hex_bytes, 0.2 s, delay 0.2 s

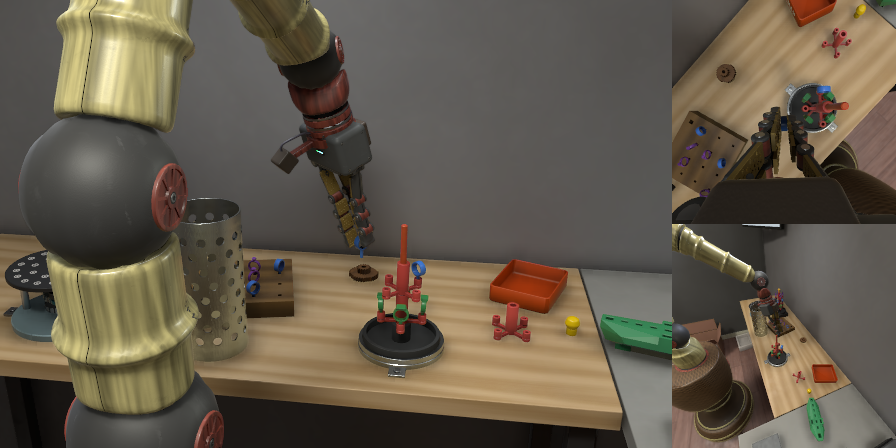R 35 438 1036, 24 95 19, 59 1 -81, 8. Base. Camera 606, 0 38 92, 100 0 0

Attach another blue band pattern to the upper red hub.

82487B87B800800800FF3800800800
